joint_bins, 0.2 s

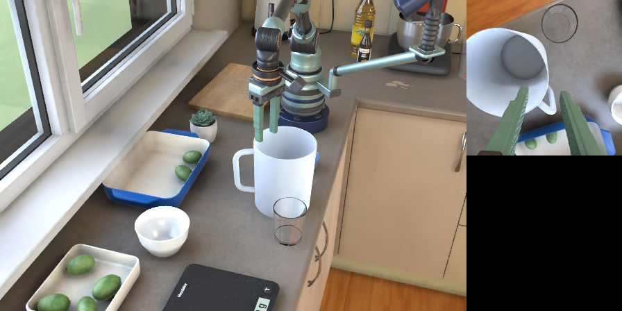R joints -47 35 61 86 118, 341 369 252, -2 -3 -100, 94 33 -3, 40. Camera 901 1353 939, -36 -75 -55, -90 44 -1

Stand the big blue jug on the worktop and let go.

done
